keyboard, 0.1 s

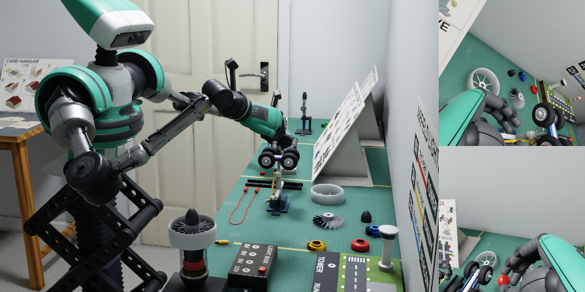R 117 355 1276, 11 70 71, 99 2 -17, 6, tips 16 34 125, 25 58 126, 7 52 124, -10 43 58, -21 41 52. L 173 474 1508, -33 16 -93, -89 -39 24, 16, tips 15 -31 125, 23 -63 125, 6 -63 125, -10 -40 66, -21 -39 60. Base. Camera 617, -1 29 96, 100 2 0

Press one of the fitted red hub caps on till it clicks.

R> a2 r10 w1 i3 e1 j1 x6 thumb -1 -2 1 L> d1 r1 w1 i3 e1 l3
